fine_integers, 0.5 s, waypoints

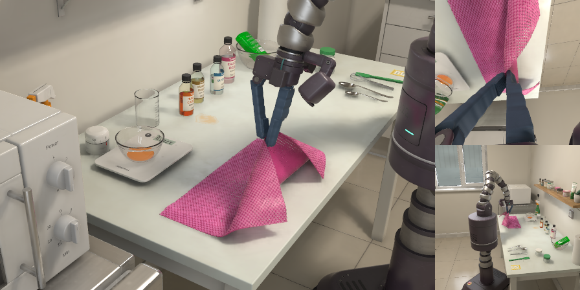R 561 106 884, 23 12 -97, -70 71 -8, 2. Camera 955 1206 1495, -21 -85 -48, -97 23 3
56103,10623,88396,-11011,26616,290,177

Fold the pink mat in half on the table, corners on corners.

60003,6509,84035,-10704,27484,5245,14
